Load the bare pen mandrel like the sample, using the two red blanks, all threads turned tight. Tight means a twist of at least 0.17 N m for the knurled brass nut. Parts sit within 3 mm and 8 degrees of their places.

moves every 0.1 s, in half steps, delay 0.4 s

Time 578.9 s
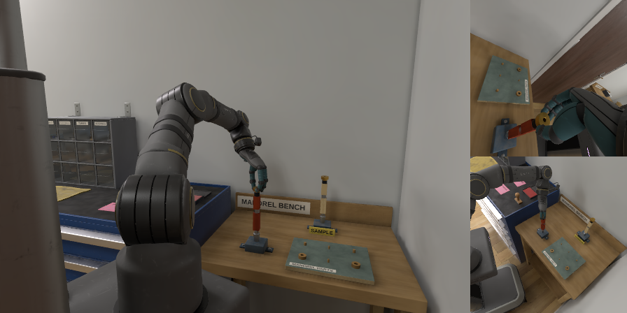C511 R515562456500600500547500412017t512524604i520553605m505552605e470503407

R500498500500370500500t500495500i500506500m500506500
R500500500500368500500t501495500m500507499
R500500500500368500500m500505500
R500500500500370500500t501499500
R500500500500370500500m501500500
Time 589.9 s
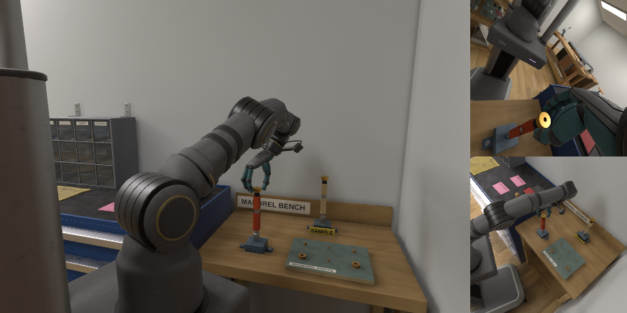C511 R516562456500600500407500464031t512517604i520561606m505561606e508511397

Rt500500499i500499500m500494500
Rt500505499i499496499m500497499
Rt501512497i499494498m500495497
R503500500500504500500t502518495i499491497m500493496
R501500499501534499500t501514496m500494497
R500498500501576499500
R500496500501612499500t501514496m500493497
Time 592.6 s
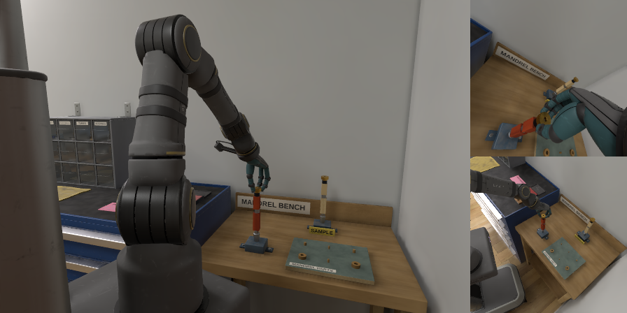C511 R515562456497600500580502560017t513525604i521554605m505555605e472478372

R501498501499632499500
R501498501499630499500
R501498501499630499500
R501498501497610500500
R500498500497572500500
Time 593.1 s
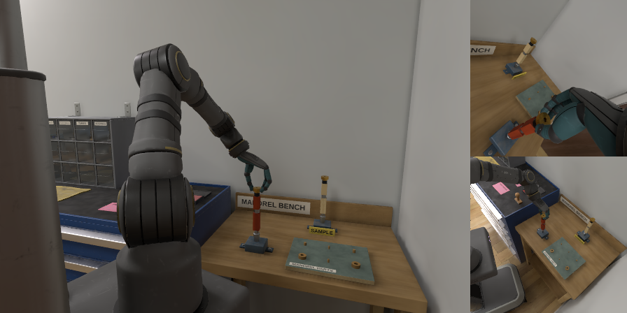C511 R515562456499600501596501471017t514524604i521553605m505554605e465486389

hold
hold
hold
R503498500500498500500t501512497i498493498m500494498
R503498500500488500500t500505499i499497499m500498499
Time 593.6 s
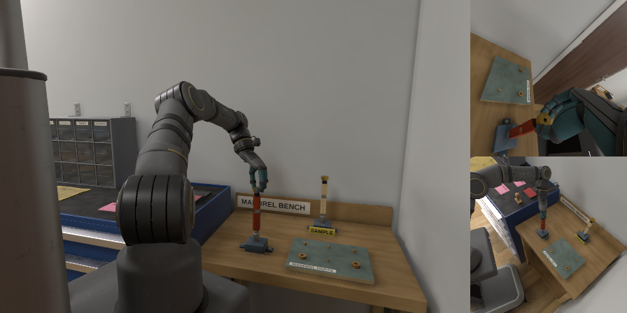C511 R515562456500600500548500412017t513524604i521553605m505554605e470502406

R503496500501454501500t500499500i500501500m500501500
R503496500501414501500m500501500
R503496500500384500500t500498500i500502500m500502500
R501498499500372500500t500498500i500502500m500502500
R501498499500368500500t500495500i500506500m500505500
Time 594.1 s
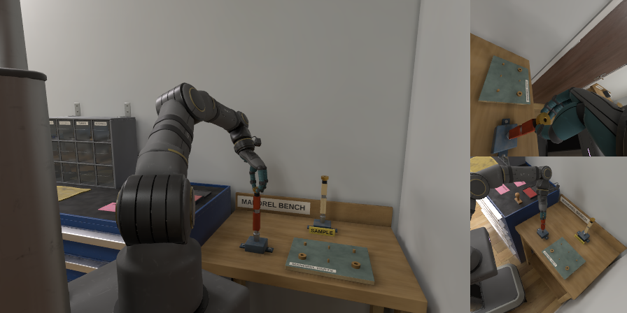C511 R515562456500600500549500413018t513523604i520554605m505554605e470503407

R501500499500368500500t499495500
R500500500500368500500t499497500
R499500499500370500500
R499500499501374501500
R499500499501378501500
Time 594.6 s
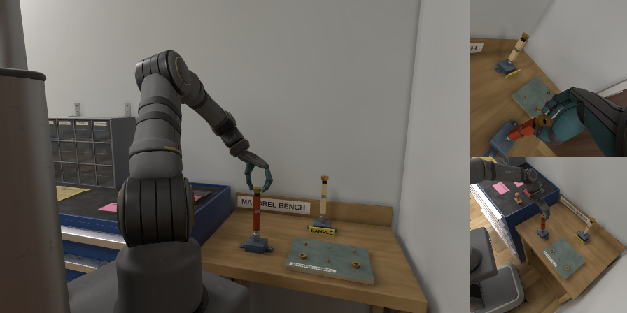C511 R516562456499600500598501478027t514519604i521558606m505559605e465488392

R501500499501390501500
R504498501501404499500e542492465
R506498500501414499500
R506498500500416500500e552502484
R503498500501414501500
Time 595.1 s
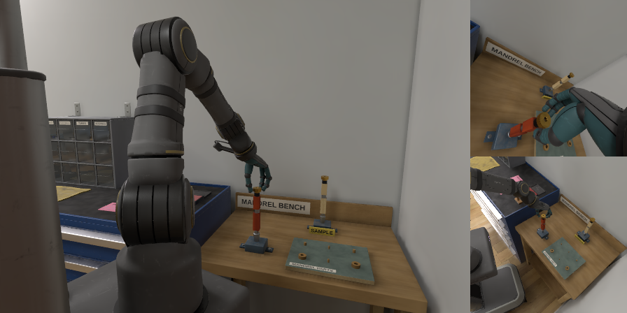C511 R515562456499600499576501565031t513517604i521561606m505561605e471478374

R503498503501410501500
R501496504503398503500
R501498504500386503500
R500498503500374503500
R501500501501370501500
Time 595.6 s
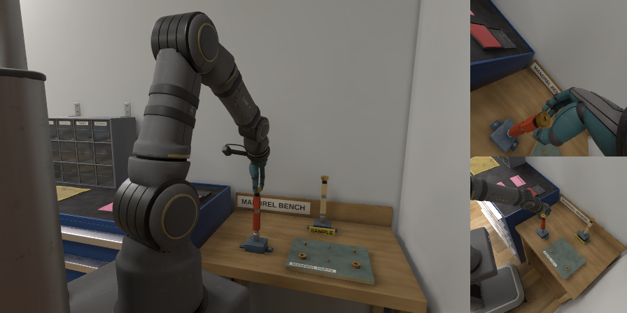C511 R516562456501600499522501598031t513517604i521561606m505561605e480478369

R500500500501368501500
R501500499501368501500
R501500499500368500500
R501502499500368500500
R501502499499370501500
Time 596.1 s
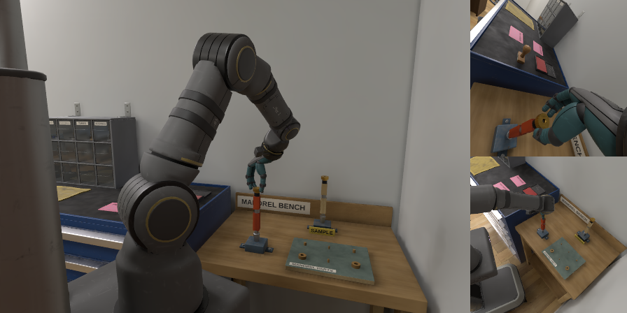C511 R515562456501600500441501581031t513517604i521561606m505561605e495484373

R501500499499372501500
R501498499497402500500
R500498500499442499500
hold
hold
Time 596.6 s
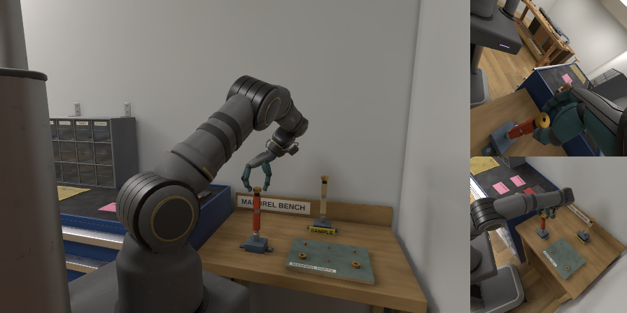C511 R516562456500600501400500498031t513517604i521561606m505561605e508501388

hold
Rt500504500i499495500m500496500
Rt500505500i499494500m500495500
Rt500505500i500494500m500495500
Rt500504500i500494500m500495500
Rt500504500i500499500m500495500
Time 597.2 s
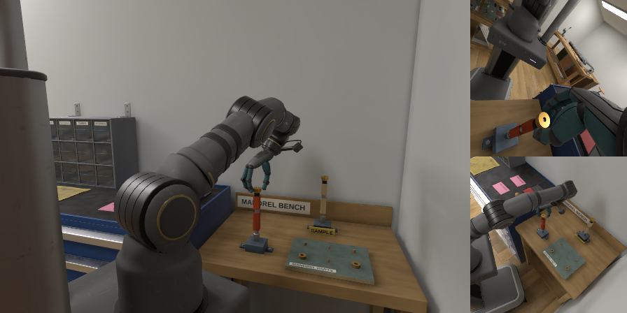C511 R516562456500600500407500464031t513517604i521561606m505561605e507510398

R501500499t500502500m500497500
Rt500507498i499494498m500497498
Rt501517494i498488496m500492496
R501500499500512500500t502520493i498487496m500491495
R501500499501554501500m500490496
R500500497501596501500
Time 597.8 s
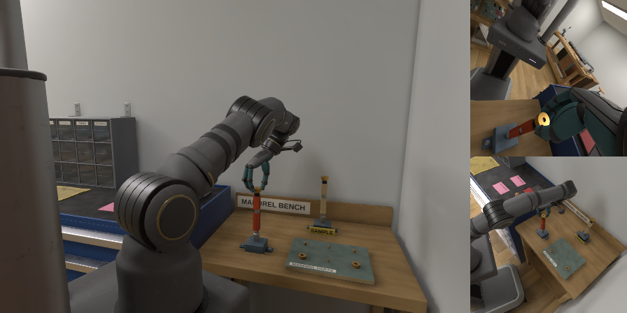C511 R515562456501600500407501464019t513523605i520555606m505554606e507510398

R500498497501628501500
R500498497499638501500t502521492i498487496m500490496
R501498499499640501500t504524490i498486495m500489495
R501500499500640500500t504527489i498485495m499487495
R501500499500640500500t505527488m499487494
R501500499500640500500
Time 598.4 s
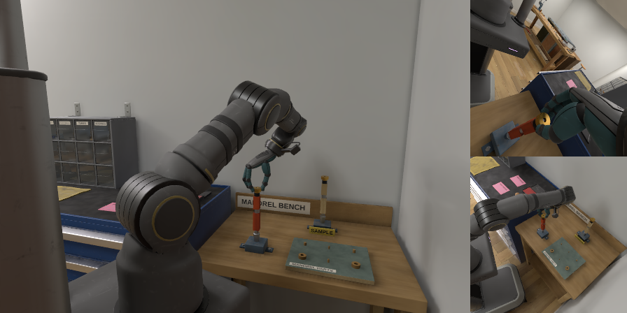C511 R515562456500600501400500506017t512524604i520553605m505553605e508501388

R501500499500640500500t506527488
R500500497500634500500
R500500497501616499500
R500500500501596499500t507526489i495485494
R500500500500584500500e443492504
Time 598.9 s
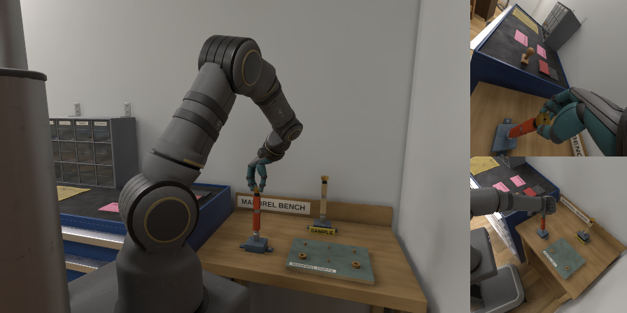C511 R516562456500600500452500588015t510525604i522552605m505553605e495484373

R500500500500580500500
R500500500500578500500
R500500500499580499500e458502523
R500500500499584499500
R501498501497604497500
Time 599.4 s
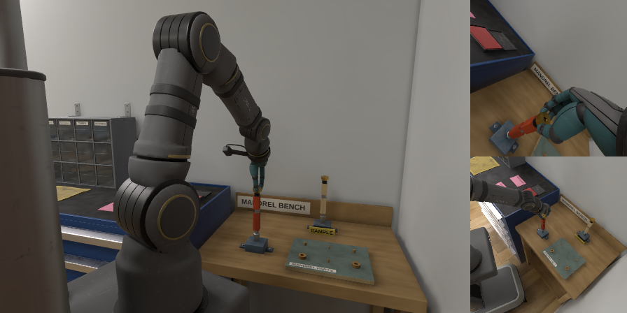C511 R516562456500600500532500595015t512526603i521553606m505553605e480478368

R501498501499616496500t506525489i497482493
R503498500499612496500
R503498500499596496500
R503498500499584499500
R503498500500580500500
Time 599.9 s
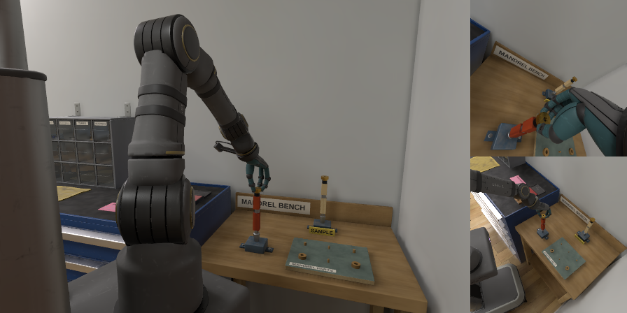C511 R515562456498600500580501559015t512526603i521554606m504553605e471478373

R501498499500578500500
R503498497500578500500
R503498497500578500500t511526489
R503498497500578500500
R501498499500578500500t513526489
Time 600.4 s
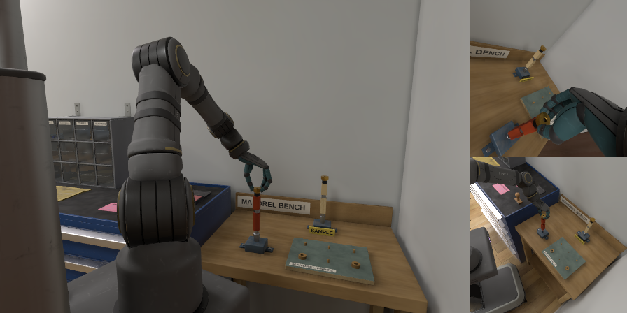C511 R515562456500600500600500492014t510526603i522552605m505553605e466485387

R501498501500578500500
R503498503500578500500t515526489
R503498503500570500500
R503498503500548503500t518525488i495483492m500490495
hold
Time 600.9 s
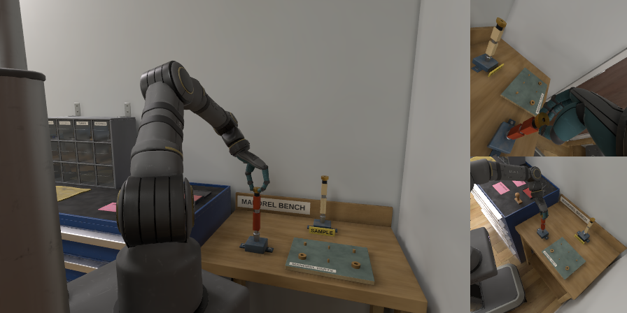C511 R515562456500600500580500440013t507526603i522552605m505552604e466494399

Rt519525488i494482492
hold
hold
R510498504501500499500
Rt511517494i500487496m499496498
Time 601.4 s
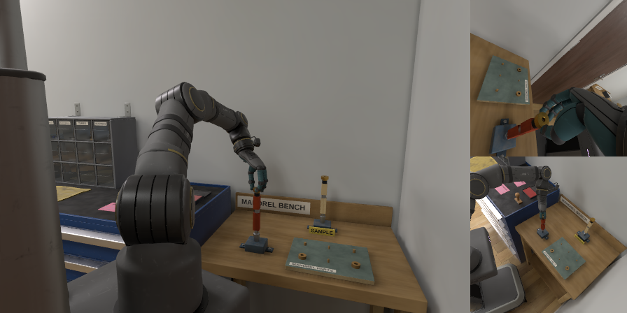C511 R515562456500600499547499412011t506528602i523552605m505551604e470503407

Rt503504499i501497499m500499500
Rt500499500i500501500m500501500
Rt500499500i499501500m501502500
Rt502498500i499502500m500502500
Rt502498500i500502500m500502500
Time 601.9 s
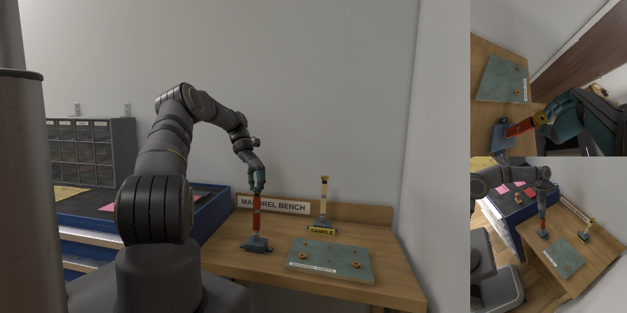C511 R514562455500600499546499411010t508528603i518553605m505548603e470503407

Rt504493500i500507499m500507500
Rt507492501i501505500m500510501
Rt508492502i502503500m500510501
Rt504497501m500505501
R500498500500488500500t501500501m500501501
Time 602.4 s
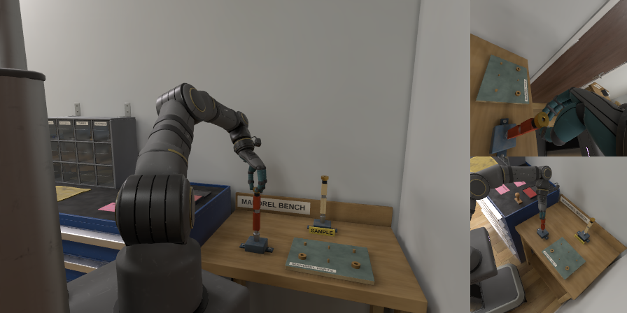C511 R515562456500600499546499411017t506524603i518556606m505552604e470503407

R501498499500456500500
R501498499501420501500
R501498499501396501500m500499500
R500498500500398500500
R500500500500430500500
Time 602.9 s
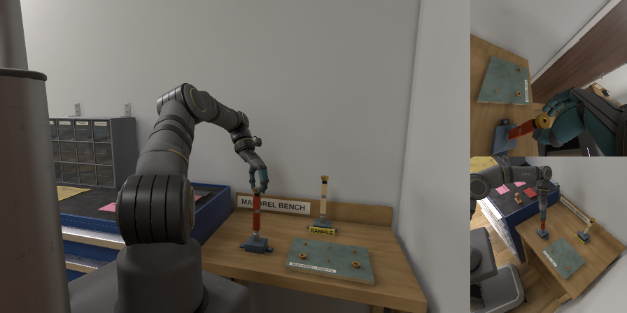C511 R515562456500600499547499412033t513516604i520561605m505562605e470503407

hold
R500500500500490500500
hold
hold
Rt500504500i500496500m500496500
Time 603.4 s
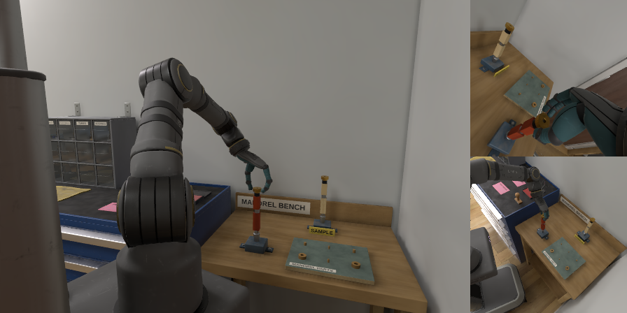C511 R515562456500600500589500455031t513517605i520561605m505561605e465491395

Rt500505500i500494500m500495500
Rt500505500m500495500
Rt500505500i500494500m500495500
Rt500505500i500494500m500495500
Rt500499500i500499500m500495500
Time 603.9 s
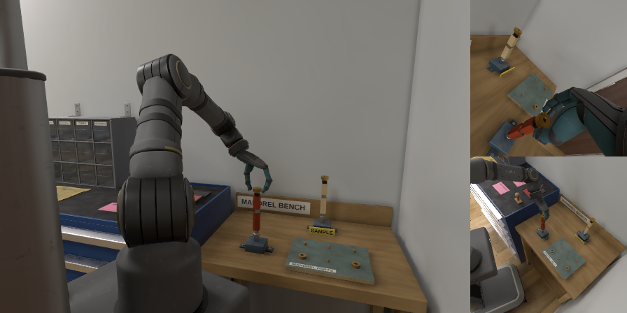C511 R515562456500600500591500459030t513518605i520560605m505560605e465490394

Rt500507498i499495498m500497498
Rt502519493i498490496m500493496
Rt503526490i498487495m499490495
Rt502521493i498489497m499491497
R503498500500506500500t502519493
R503498500500522500500i498488496
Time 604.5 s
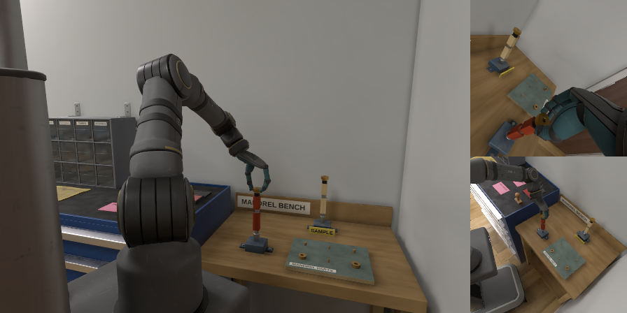C511 R515562456500600500591500459018t513523605i520554606m505553605e465490394

R504500499501540501500t503519493m500492496
R504500499500552500500
R503500497500558500500t505520493m500491496
R501500499500558500500t507524491i498488496m500490495
R501498499500558500500t508526490i498487496m500488495
R501498499500556500500t510528488i498487495m500487494
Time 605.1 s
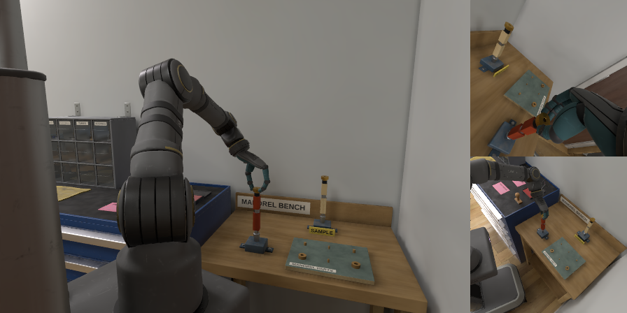C511 R515562456500600500585500447016t510524604i520553605m504553605e465492397

R501498499500552500500t512528488
R500500497500536500500t514528488
Rt516527488m499486493
R501498499
Rt517526489i496486495
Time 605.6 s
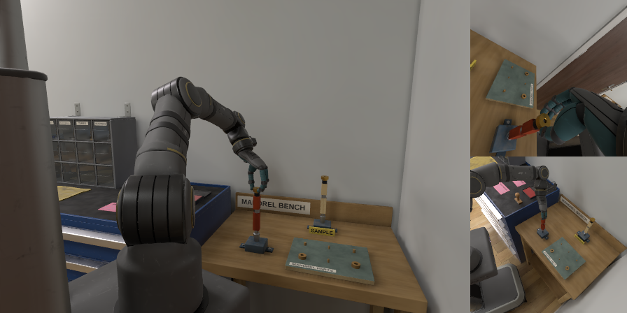C511 R516562456500600500556500417015t505525603i521551605m506554605e468500405

hold
Rt512518494i497490496m499491496
Rt503504499i499497499m500498499
Rt500499500i500501500m500501500
Rt500499500m500501500
Rt501499500i500502500m500502500
Rt501499500i500502500m500502500
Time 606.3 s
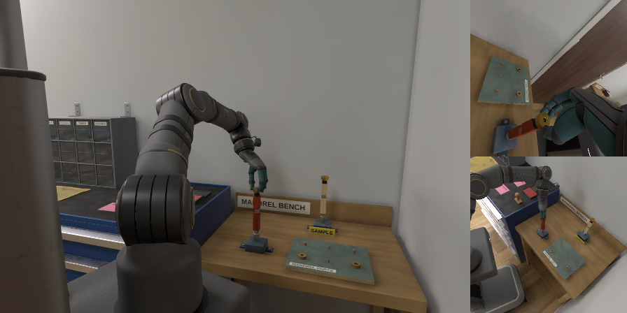C511 R515562456501600500547499412014t505526603i521552605m506553605e470503407

Rt503494500i500507500m500507500
Rt507493501i499507500
Rt508494501i499505500m499504500
Rt505498501
R503500500500492500500t503500501i499500500
R504500501500468500500m500499500
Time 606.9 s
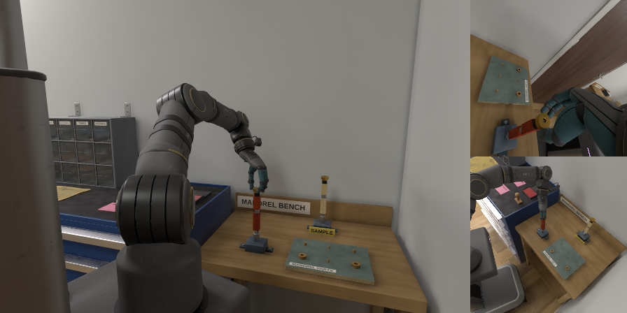C511 R515562456500600500546500411022t504522603i522556605m506558605e470503407

R504500501501442501500
R501498501501424501500
R500498500500424500500
R500498500500448500500
hold
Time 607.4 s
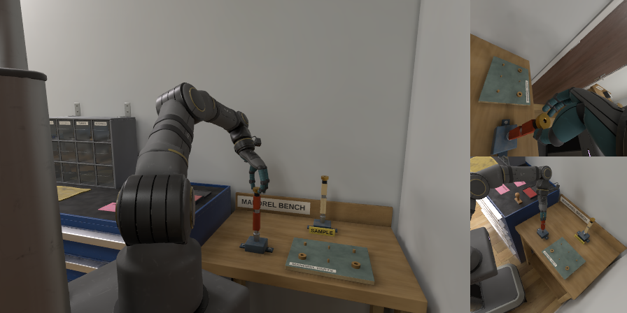C511 R516562456501600500551499414032t512517605i520561605m505562605e470502406

hold
hold
hold
Rt500505500i500496500m500496500
Rt500506500i500495500m500495500
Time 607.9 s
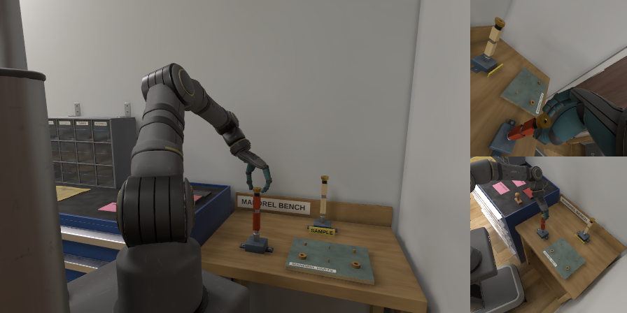C511 R516562456500600500582500443031t512517605i520561605m505561605e465494399

Ri500495500
Rt500505500i500495500m500495500
Rt500500499i500495500m500495500
Ri500495500m500499500
Ri500494500m500501500
Rt501512498i499496499m500495498
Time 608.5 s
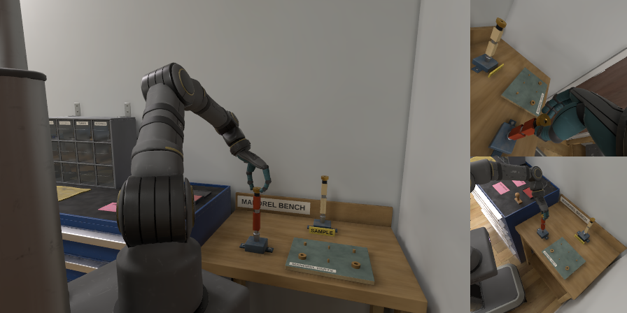C511 R516562457500600500582500443022t513522605i520557605m505557605e465494399

Rt502525492i498491496m499488495
Rt503528490i498489495m499487495
R501500499500504500500i498487495m499487495
R501500499500514500500
R501500499500528500500
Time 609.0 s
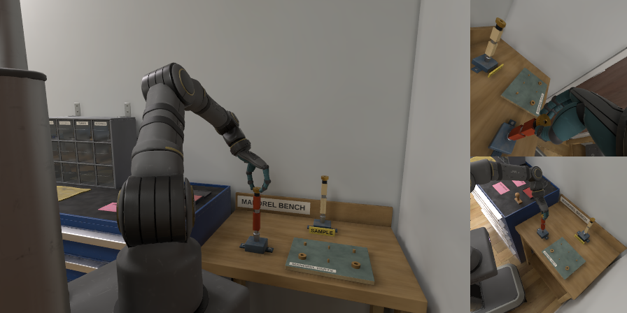C511 R516562456500600500582500443018t513523604i520552606m505554605e465494399

R501500499500538500500m500487494
R501500499500542500500t502526489
R503500497500542500500t503529487i497486494m500485492
R501500496500542500500t504532485i497485494m499483492
R501500496500542500500t506534483i497485493m499481491
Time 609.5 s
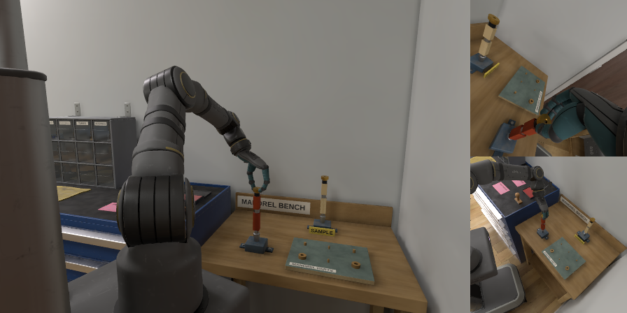C511 R516562457500600500577500436015t513525604i520551605m505554605e466495400

R500498497500538500500
R499498496500526500500
Rt509534482i497487494m495481490
hold
Rt511534483m494480490
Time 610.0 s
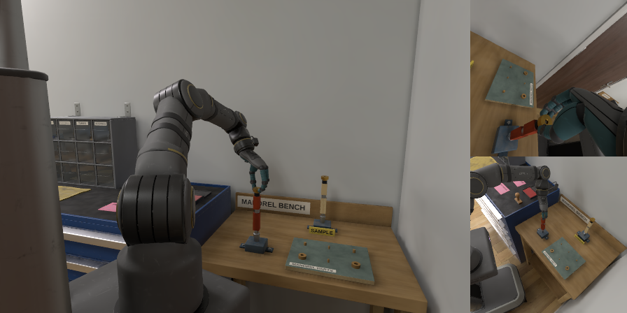C511 R516562457500600500552500414014t509525604i520549604m509554605e470502406

hold
Rt508524491i497492497m495485494
Rt502506498i499498499m499497499
Rt500499500i500501500m501500500
Rt500499500i501501500m502501500
R500500497t500499500i500502500m501502500
Rt500499500i500502500m501502500
Rt501494500i500507500m500506499
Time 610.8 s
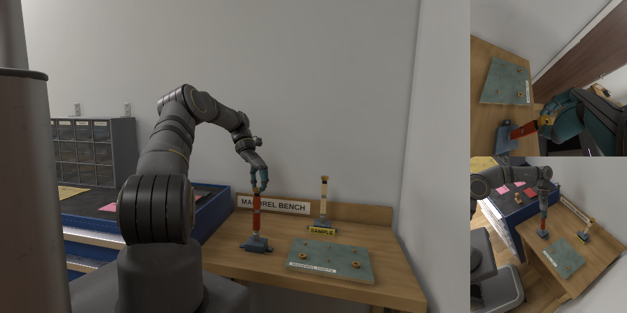C511 R516562457501600500547500412016t508524604i521550605m509556606e470503407

Rt503488500i500515500m498510499
Rt504488500i499516500m497510500
Rt503493500i499510500m496506500
hold
Rm498500500
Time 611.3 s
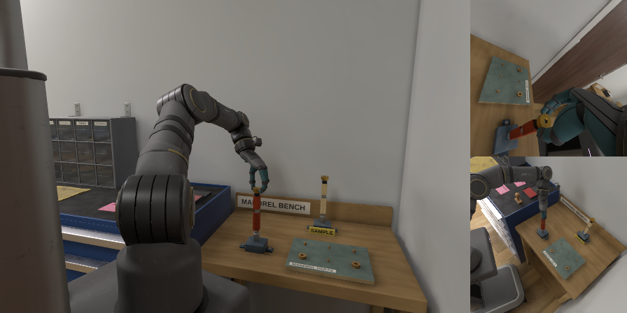C511 R516562456500600500547500412025t508520604i521555605m511560605e470503407

R501494499
R501478499t501500500
R501460496
R497448489501494499500
R494446480504486496500
R487448471507474493500
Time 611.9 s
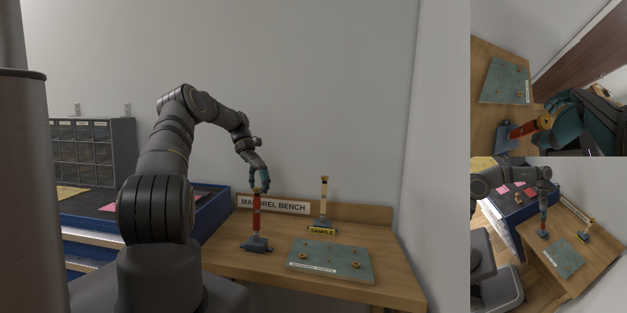C511 R516562456500600500547500412045t512511604i520568605m506568605e470503407

R484450462510466490500
R482454458508462489500
R481458456508462489500
R482460458508462489500
R484462459510466490500
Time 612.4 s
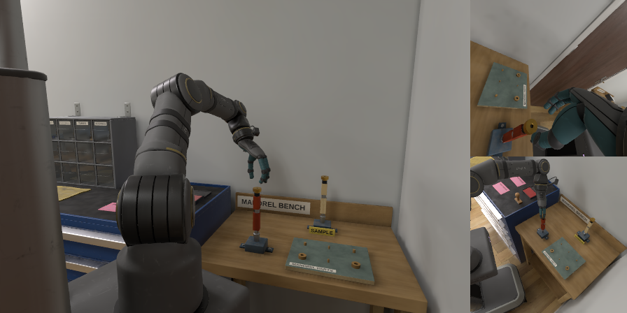C511 R515552453503600503555501416045t513511604i520568605m506568605e466493398

R488470466507472493500
R490478476504480496500
hold
R499494496
hold
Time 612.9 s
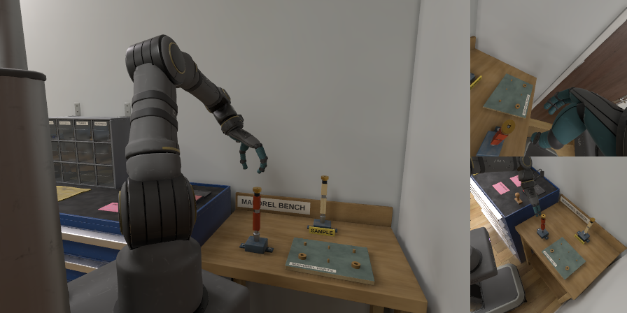C511 R511544446509599511574501433045t513511604i520568605m506568605e464482382

R503500500500500500500
hold
hold
hold
hold
